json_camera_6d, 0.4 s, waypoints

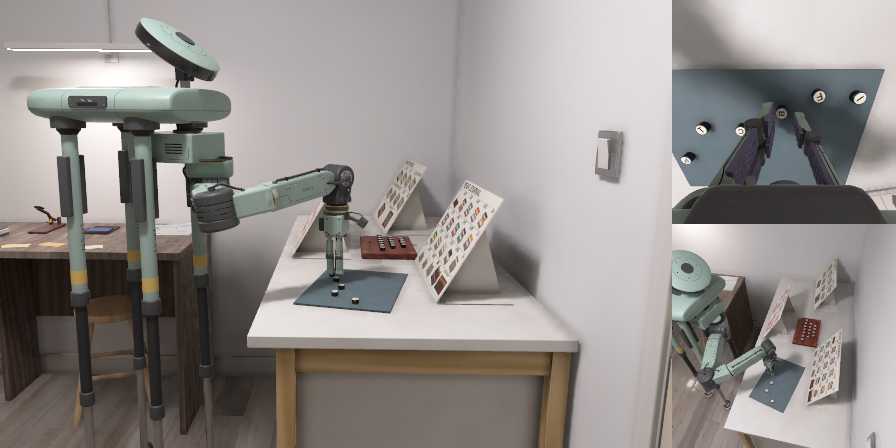R 2 116 1596, -1 98 19, 25 -18 95, 25. Base. Camera 462, 1 -98 -19
{"arm": {"position": [0.002, 0.116, 1.596], "rotation": [-0.969, -0.052, 0.241, 0.247, -0.183, 0.952], "gripper": 0.025}, "base": [0.000, 0.000, 0.000]}

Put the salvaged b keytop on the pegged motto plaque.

{"arm": {"position": [0.001, 0.119, 1.594], "rotation": [-0.967, -0.062, 0.248, 0.255, -0.180, 0.950], "gripper": 0.025}, "base": [0.000, 0.000, 0.000]}
